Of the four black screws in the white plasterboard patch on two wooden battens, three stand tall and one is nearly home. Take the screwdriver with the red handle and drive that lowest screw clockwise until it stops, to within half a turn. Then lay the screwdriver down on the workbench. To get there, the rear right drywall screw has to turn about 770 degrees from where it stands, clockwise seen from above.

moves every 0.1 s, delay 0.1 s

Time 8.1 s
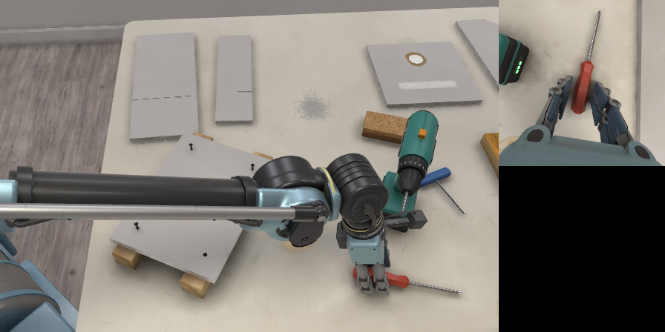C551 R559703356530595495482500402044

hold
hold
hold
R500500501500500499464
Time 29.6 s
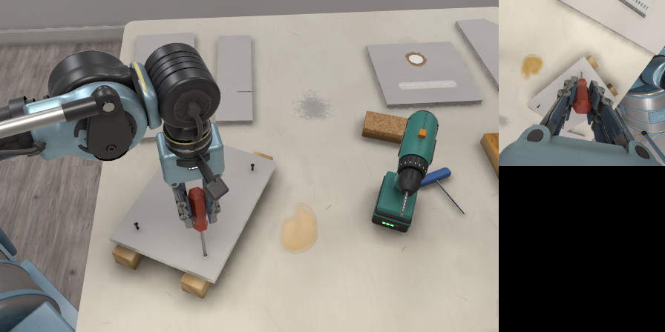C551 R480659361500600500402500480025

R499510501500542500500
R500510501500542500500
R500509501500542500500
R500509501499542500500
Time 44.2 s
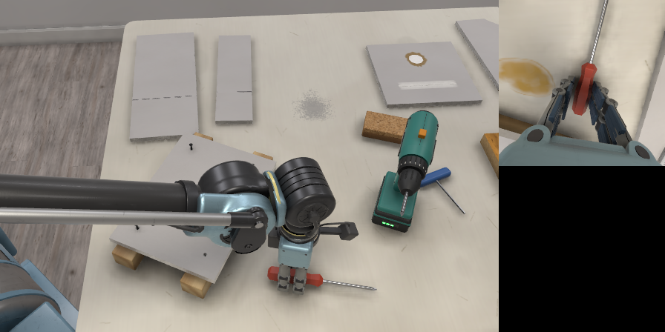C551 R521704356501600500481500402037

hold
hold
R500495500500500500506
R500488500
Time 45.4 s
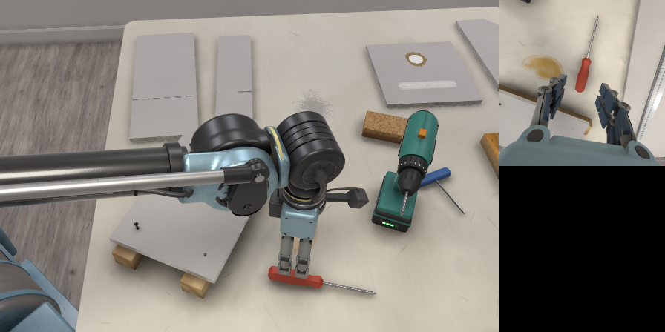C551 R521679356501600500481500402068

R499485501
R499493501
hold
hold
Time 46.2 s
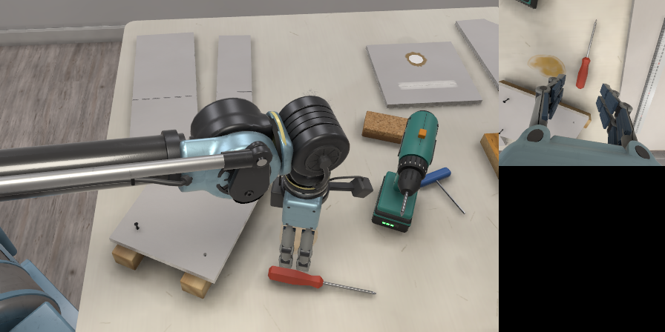C551 R521674356501600500481500402070

hold
hold
hold
hold
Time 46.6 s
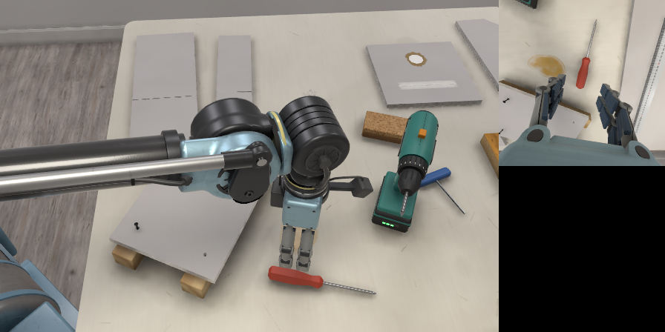C551 R521674356501600500481500402070

hold
hold
hold
hold
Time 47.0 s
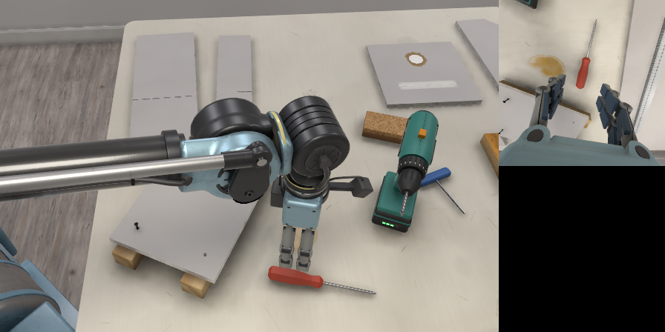C551 R521674356501600500481500402070

hold
hold
hold
hold
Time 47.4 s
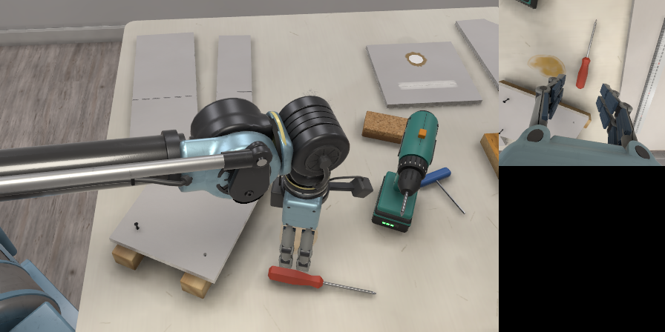C551 R521674356501600500481500402070

done
